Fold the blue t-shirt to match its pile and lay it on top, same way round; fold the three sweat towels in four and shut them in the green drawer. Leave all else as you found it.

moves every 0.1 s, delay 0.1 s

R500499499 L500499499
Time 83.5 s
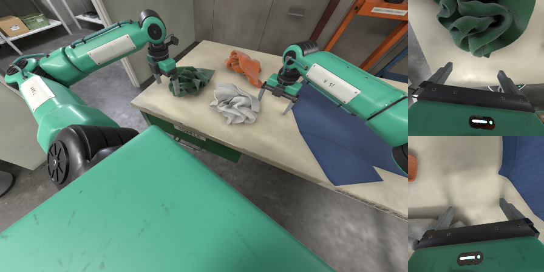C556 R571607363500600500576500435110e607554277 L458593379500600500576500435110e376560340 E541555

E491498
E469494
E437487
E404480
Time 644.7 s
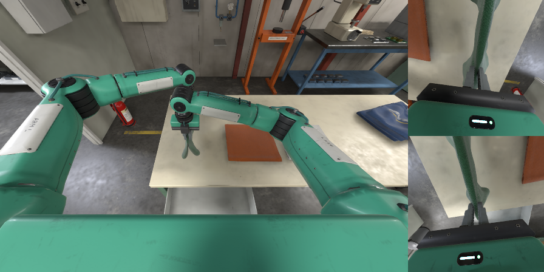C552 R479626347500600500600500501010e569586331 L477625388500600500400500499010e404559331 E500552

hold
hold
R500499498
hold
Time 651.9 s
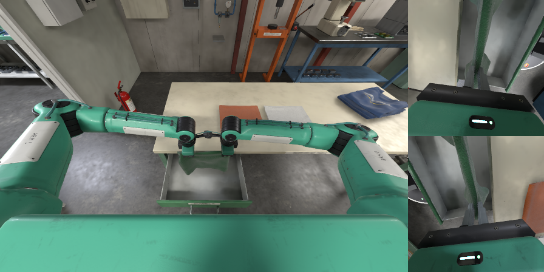C552 R522650340500599512500488599010e613587316 L481649340500599511501511401009e391572324 E500552

R501521504512501500500 L499521503512501500500
R501521505514500500500 L499520505513500501500
R500520506514500499500e499510496 L499520506514500501500
R500519506514501499500e497510497 L499520506514500500500
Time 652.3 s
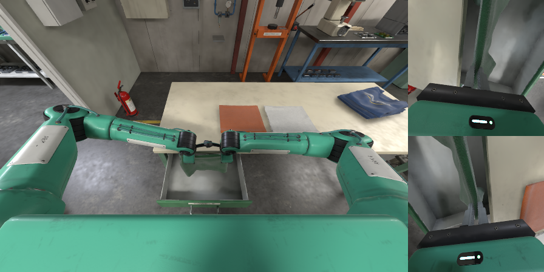C552 R522659342500596529499471596010e614593313 L481659342500596529500529404009e392577324 E500552

R500519506514501500500 L499520506514500500500
R500518505514501500500 L499518505514500500500
R501510502509501500500 L499510502509500500500
R500503500
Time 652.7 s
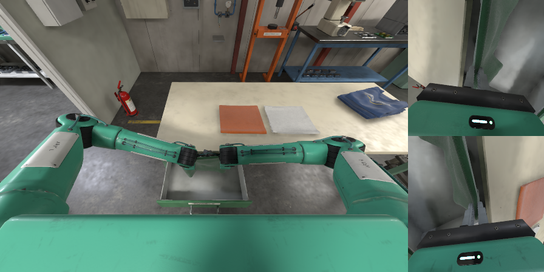C552 R522668344500588547500453588010e612598311 L481667344500588547501547412009e394585322 E500552

L499500500
hold
hold
hold
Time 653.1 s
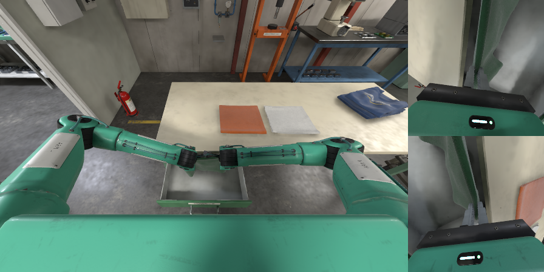C552 R522668344500588548500452588010e612599310 L481667344500588548501548412009e394586322 E500552

hold
hold
hold
hold
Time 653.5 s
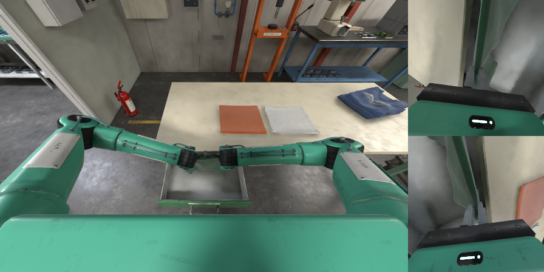C552 R522668345500588548500452588010e612599310 L481667344500588548500548412009e394586322 E500552

hold
hold
R501499499
hold
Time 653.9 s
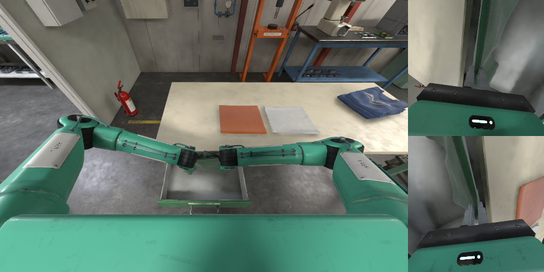C552 R522668345500588548500452588010e612599310 L481667344500588548500548412009e394586322 E500552

hold
hold
hold
hold
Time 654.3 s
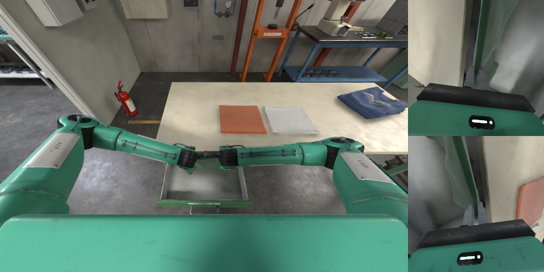C552 R522668345500588548500452588010e612599310 L481667344500588548500548412009e394586322 E500552

L499499499
hold
hold
hold
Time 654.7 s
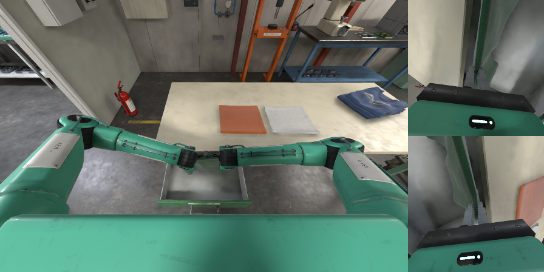C552 R522668345500588548500452588010e612599310 L481667344500588548500548412009e394586322 E500552

hold
hold
hold
R500499500501500500500 L499499500501500501500
R501498502506500500500 L499499502506500501500
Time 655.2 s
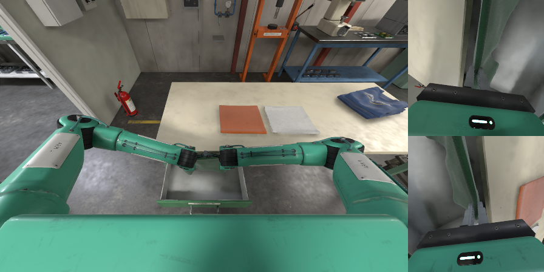C552 R522668345500588548500452588010e612599310 L481667344500588548500548412009e394586322 E500552

R501498504512500500500 L499498504512500500500
R501497505515500499500 L499497504515500500500
R501497505515500499500 L499497504515500500500e504506500
R502498505515500500500 L498498505515500500500
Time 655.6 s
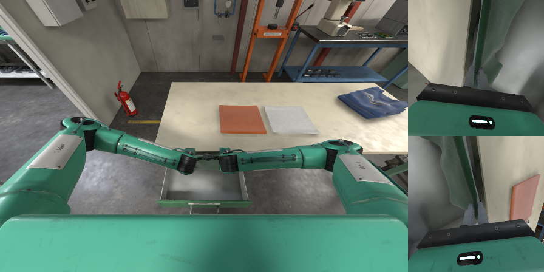C552 R522667346500580560500440580010e612601309 L481667346500580560500560420009e395588322 E500552

R502499504515501500500 L498499504515500500500
R502501504515501499500 L499502503515499500500
R501503502515501499500e495510497 L499504502514499501500
R501504502515500500500 L498504501514500501500
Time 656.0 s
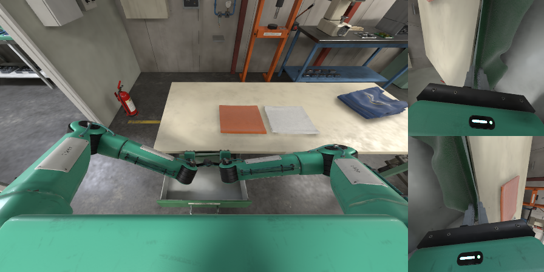C552 R522667349500565576500424565010e612606307 L481667349501565576500576435009e397593321 E500552

R502505500514500500500 L498505499514500500500
R502506493509501500492 L499507492509499500500
R501508486 L499509485e507511497
R501510483501501499497 L498510482501500500497e505509497
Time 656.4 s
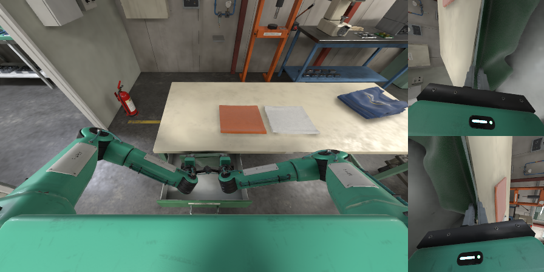C552 R522670348499550587500413550007e610610304 L481669348500551586500586449009e400599319 E500552

R501511483500500499500 L498511482500500500497
R501514483497500500500 L499513483497500501497
R501516484493501500500 L499516483493500501497
R501517485492501500500e499503498 L499517483492499500497
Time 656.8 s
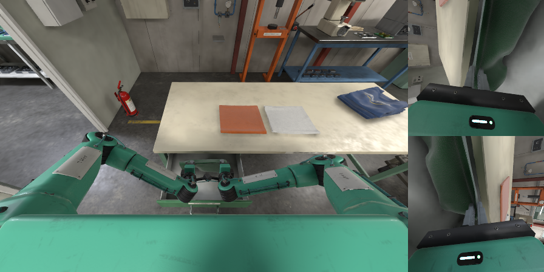C552 R522676340500553585500415553008e609615301 L481675341501553585500585447009e402604317 E500552

R501515486492501500500e499501499 L498516485492499500500
R501509491e501501499 L499510490
R501503496498500500500
hold
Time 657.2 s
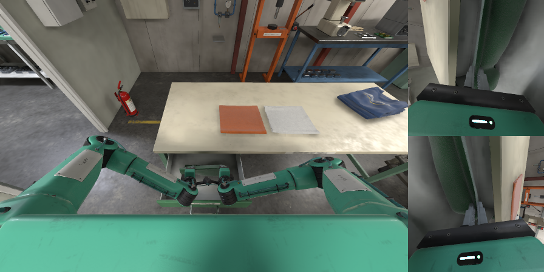C552 R522681336500560580500420560008e609616301 L481681336500560580500580440009e402606316 E500552

hold
hold
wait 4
R501506494495501500500 L499506494495500500500
R501512489491501500500 L499512488491500500500
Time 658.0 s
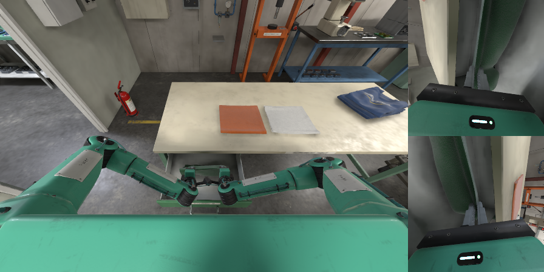C552 R522683335500562578500422562008e609616301 L481682335500562578500578438009e401606316 E500552

R501513487490500500500 L499513486490500501500
R502513487490500499500 L499513487490500501500e500500500
R501514487489500499500 L499514487489500500500e499499500
R501514487488501500500 L499513487489500500500e498499500
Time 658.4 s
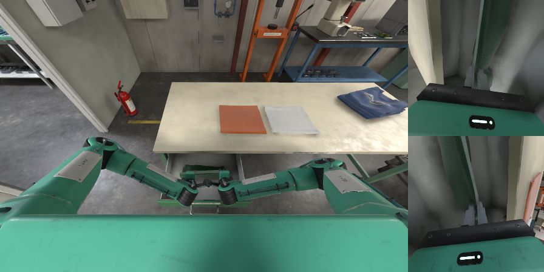C552 R522688331500572570500430572007e609616300 L481687331500572570500570428009e401607315 E500552

R501513488488501500500 L498512487488500500500
R501512488488500500500 L498512487488500500500
R501512487488500500500 L499512487488500501500
R501512488488501500500e499497503 L499512487488500501500
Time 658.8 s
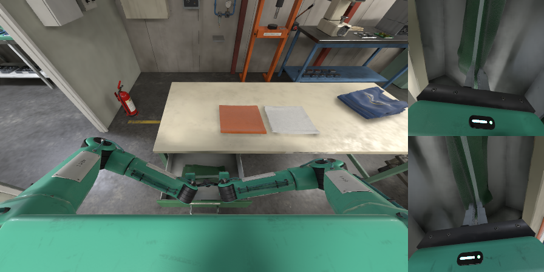C552 R522694325499583556500444583007e609616300 L481693325501583556500556417009e400607315 E500552

R501512488488501500500e499497504 L499512487488500500500
R501511489489500500500 L499511488488499500497
R501507492493500500500 L499507492492499500497
L499502496497500500497
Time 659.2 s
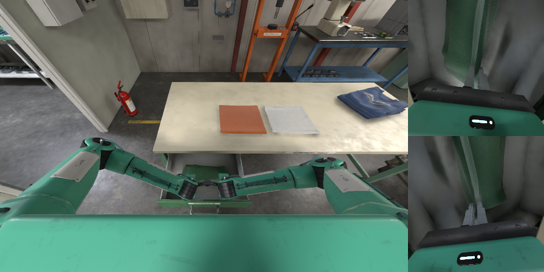C552 R522699321499591543500457591007e609616300 L481698321500591542501542409009e400607314 E500552

L499500498500500501497
R501499499499500499500 L499500498500500501497
R501499499499500499497 L499500498500500500497
L498500499500500500497
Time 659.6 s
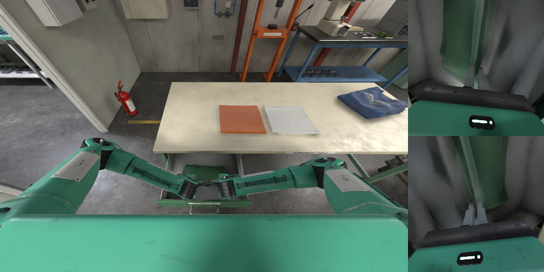C552 R522699321500591541500459591007e609616301 L481698321500591541500541409008e400607314 E500552

L499500499500500501497
L499499499500500501497
L499499499499500500497
L499500499499500500497
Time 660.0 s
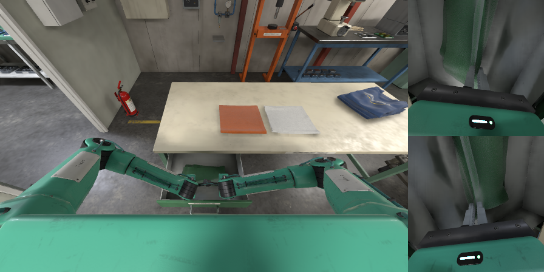C552 R522699320500591541500459591007e609615301 L481698321500591541500541409008e399607314 E500552

L499500499500500500497
L499500498500500501497
L499499498500500501497
L499499499500500500497
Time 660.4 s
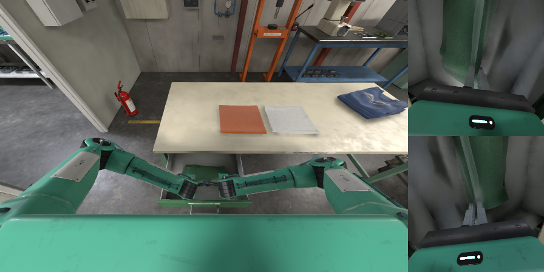C552 R522699320500591541500459591007e609615301 L481698321500591541500541409008e400607314 E500552

L499500499500500500497
R501500500500501500529 L499500499500500500528
R501500500499501500500 L499499499499500501500
R501499500498500500500 L499499500
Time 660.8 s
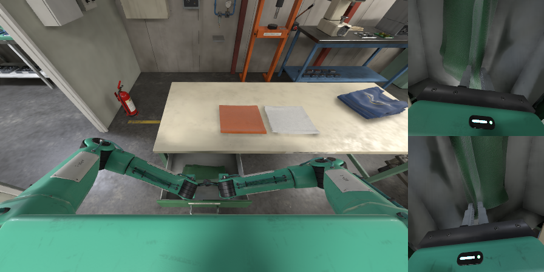C552 R522699321500591541500459591020e609616300 L480698321500591541500541409033e399607314 E500552

R500498501 L500499500498500500500
R500498501499500500500 L500498500
R499498500499500500500 L500498501499500500500
R500498500499500500500 L500498500499500500500
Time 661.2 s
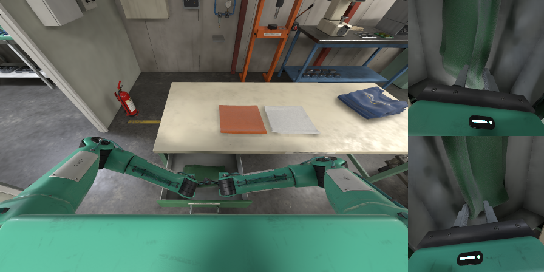C552 R523699321500592539500461592036e610615301 L480698321500592539500539408036e399606315 E500552

R500498500499500500500 L501498500499500500500
R500498500499500500500 L501498500
R499498500499500500500 L500498500
hold
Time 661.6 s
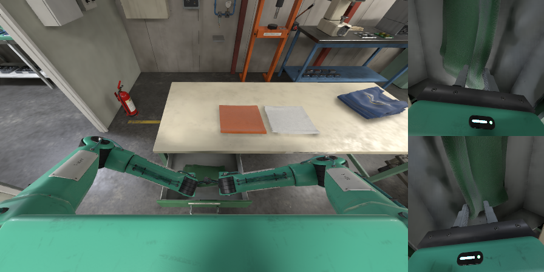C552 R522698322500593537500463593036e610614301 L480697321500593538500538407036e399605315 E500552

R500499499
hold
Re498496500
R500493498499500500500 L500492499498500500500
R500482497496500500500 L499482498496500500500
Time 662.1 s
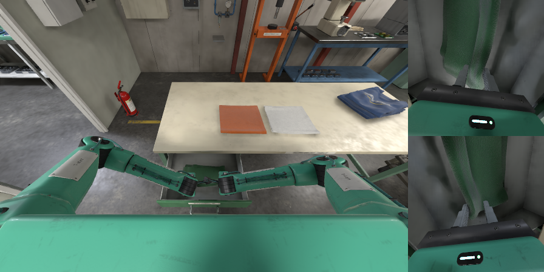C552 R523699321500593537500463593036e609614301 L480698321500593537500537407036e399606315 E500552

R502475497494500500500 L497476497494500500500
R504474498494500500500 L496475497494500500500
R508477498493500500500 L491477499494500500500
R512480499493500500500 L484480499492500500500e482477502
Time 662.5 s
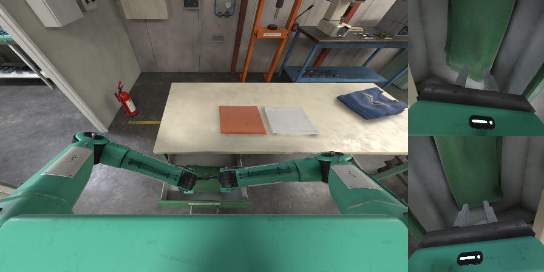C552 R524690321500595530500470595036e612610303 L479689321500595530500530405036e396600316 E500552

R515481500492500500500 L480482500492500500500e480477500
R516481500492500500500 L480483501492500500500e480479498
R516482500492500500500 L481483501492500500500e480479497
R516482500492500500500 L480482500492500500500e480479496
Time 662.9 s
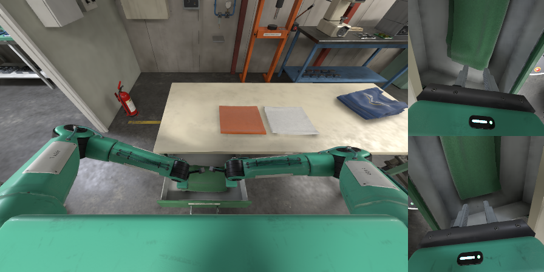C552 R530682321500598519500481598036e619602303 L472682321500598519500519402036e387591316 E500552

R512486499494500500500 L485487499494500500500e486485497
hold
hold
hold
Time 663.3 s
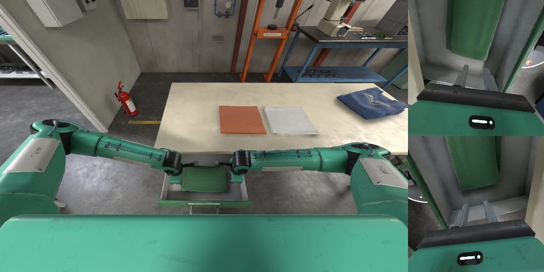C552 R535676321500599510500490599036e624596303 L466676321500599510500510401036e381584315 E500552

hold
R500499499
L499499499
R500499500
L499500500
hold
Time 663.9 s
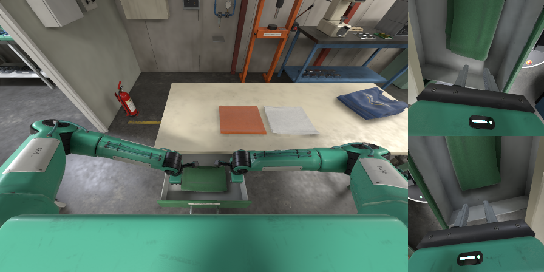C552 R535676321500599510500490599036e624596303 L466676321500599510500510401036e381584315 E500552

hold
R500498500500499500518 L500497499500499500518
R501488505498494499500 L502488500498494500500
R503478511496488499500 L505478502496489500500
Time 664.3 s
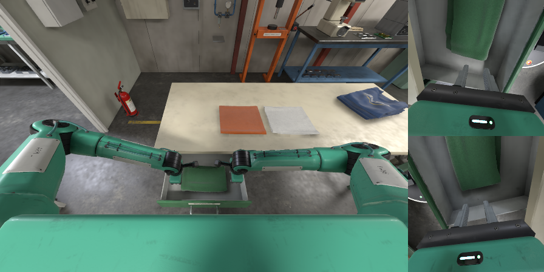C552 R535676321500599510500490599044e624596303 L465676321500599510501510401038e381584315 E500552

R504474514496486499500 L507473503496487499500
R504473514496486499500 L507473503496486499500
R504473514496486499500 L506473504496486499500
R503474515496486500500e500478509 L507475504496486500500
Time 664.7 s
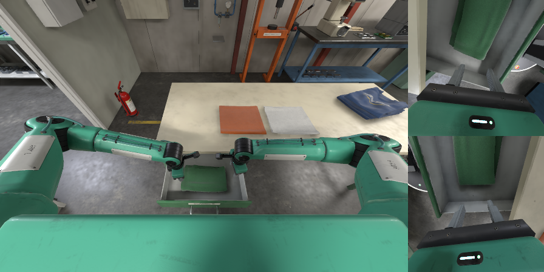C552 R536666327500600504480496598054e625588306 L468666322500600504519504402054e381581316 E500552

R501483521497486500500 L511484505497486500500
R499492529499485500500 L515493507499486500500
R498496531500485500500 L517498508500487500500e516502509
R498495531501485500500 L518498507500487500500
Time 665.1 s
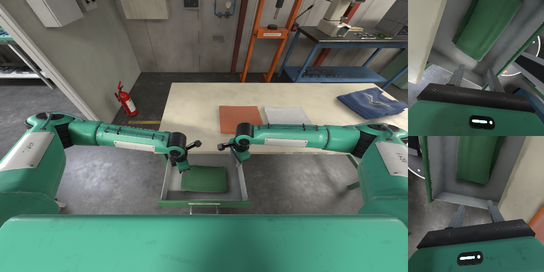C552 R537658337500600500459500591054e623581311 L473658325500600500540500408054e384579318 E500552

R498495531501485500500 L517497507500487500500
R498496531500486500500 L517497507500486500500
R498496531500486500500 L517497507500486500500
R498496531501485499500 L517497508500487500500
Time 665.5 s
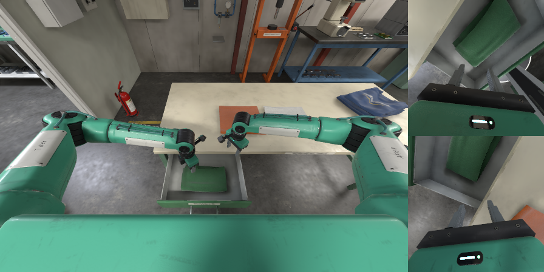C552 R536657351499600500439500579054e619579315 L480658329499600500558500419054e391581322 E500552

R498495531501485500500 L517497507500487500500
R498495530501486500500 L517497507501487499500
R495497529501486500500 L519498508501486500500
R493498527500486500500e480497513 L522499509500486500500
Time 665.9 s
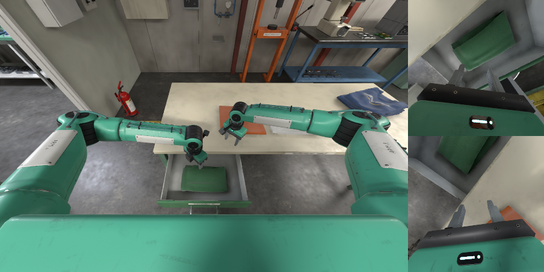C552 R535656365500600500423500564054e613577319 L488657332500600500574500432054e397584324 E500552

R492499525500486500500e479497513 L524499510500485500500
R492500525501486500500 L524499510500485500500
R492500524501487500500 L524499510500485500500e524503506
R491499524501487500500 L525499510500485500500e525502506
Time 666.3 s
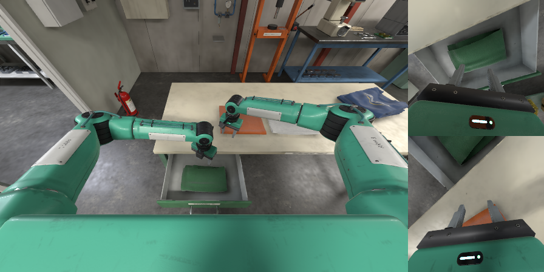C552 R532656377500600500411500546054e605576324 L498657337499600500587500451054e408586327 E500552

R491499524501486500500 L525499511500486500500
R491500524500486500500 L524500510500486499500
R491500524500487500500 L524499510501485499500
R491500524501487500500 L524499510501485500500
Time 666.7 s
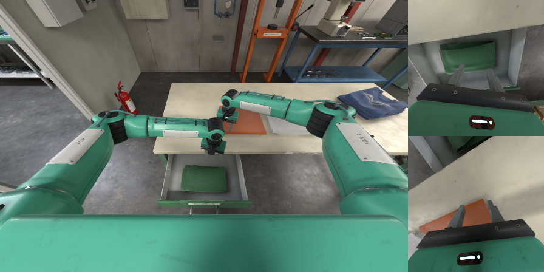C552 R528656388500600499403500526054e595576328 L510657342500600499596500472054e419588329 E500552

R492500524501487500500 L524499510500485500500
R492500522501487500500 L523499509500486500500
R495499513501492500500 L514499505500492500500
L504499501
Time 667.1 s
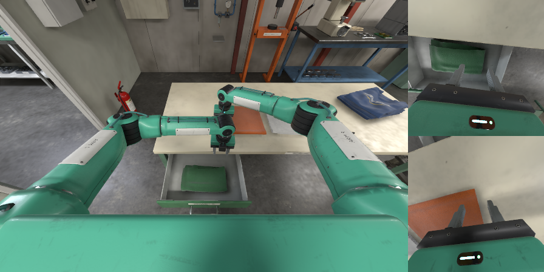C552 R524656399499600500400499506054e584578331 L520656347500600500600500494054e430590329 E500552

hold
hold
R499499499
hold
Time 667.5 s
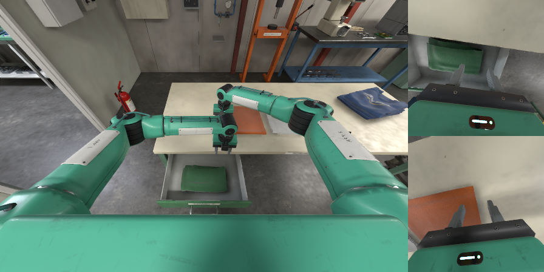C552 R524656400499600500400499504054e583578331 L522656347500600500600500496054e431590329 E500552

hold
R498499500
hold
hold
R500499498
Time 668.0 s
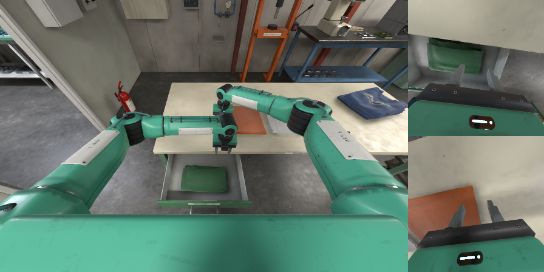C552 R523656401499600500400499504054e582578331 L521656347500600500600500496054e431590329 E500552

hold
B502498500
B509493500
B518486500
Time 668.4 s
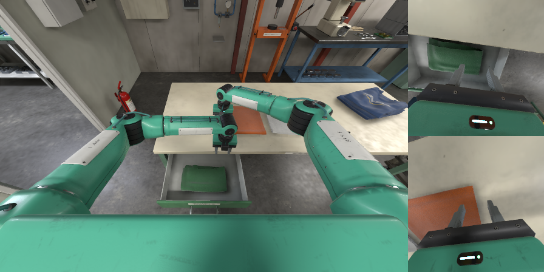C552 R524656401499600500400499504054e583578332 L522656347500600500600500496054e431590330 E500552

B528479499
B536472499
B542467499
B546464499
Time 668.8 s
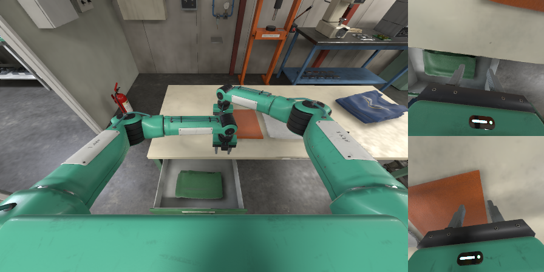C552 R524657401500600500400500504054e583578332 L522656348500600500600500496054e432590330 E500552

B547463499
B547463499
B545465499
B542468499
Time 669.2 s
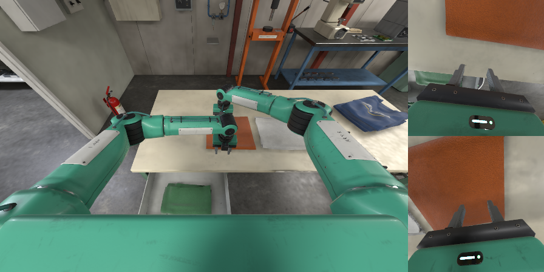C552 R523657401499600500400499504054e582578331 L521657347500600500600500496054e431590329 E500552

B535473500
R498498498500500499500 B527479500
L498498497 B518486499
B509493499
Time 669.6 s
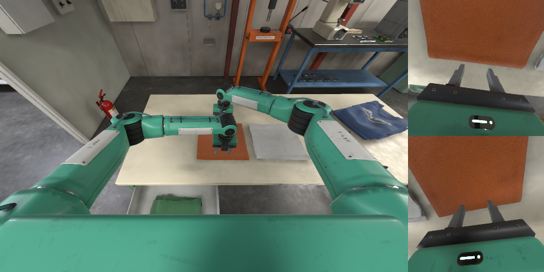C552 R523657400500600500400500504054e582578330 L521657346500600499600500496054e430590328 E500552

hold
hold
hold
hold
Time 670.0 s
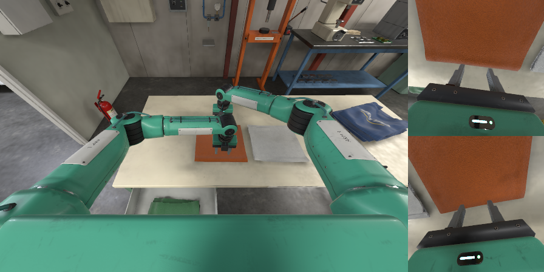C552 R523656400500600500400500504054e582578332 L521656347500600500600500496054e431590329 E500552

R499509501500499500504 L499508502500499500504
R497516502 L498515503
R495518502500499500500 L497518503500499500500
R495518501500499500500 L498518502500499500500
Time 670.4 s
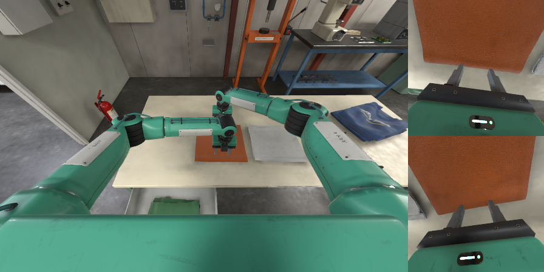C552 R523660401500600500400500503058e580580331 L521660348500600500600500497058e431592329 E500552

R496518501500499500500 L498518503501498500500
R497517502500499500500 L498516503
R498510500 L499509501500499500500
L499502500
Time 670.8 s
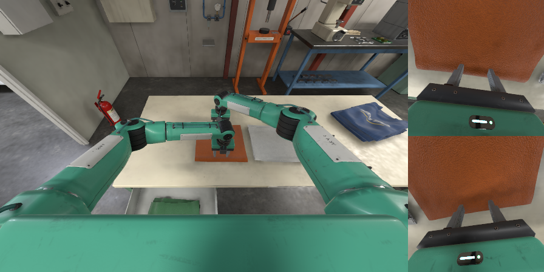C552 R521669403500600499400500501058e574585331 L521668350500600500600500499058e432596327 E500552

R500498499
hold
hold
hold
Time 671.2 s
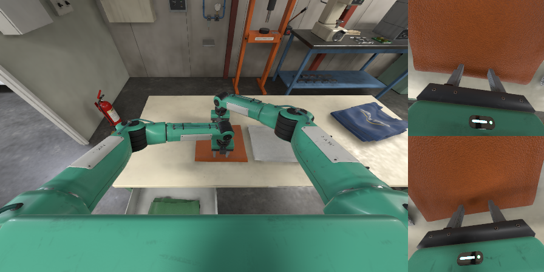C552 R521669403500600500400500501058e574585331 L520669350500600500600500499058e432596327 E500552

hold
R500498498
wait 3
R500502498 L500501499
R500504498 L500504499
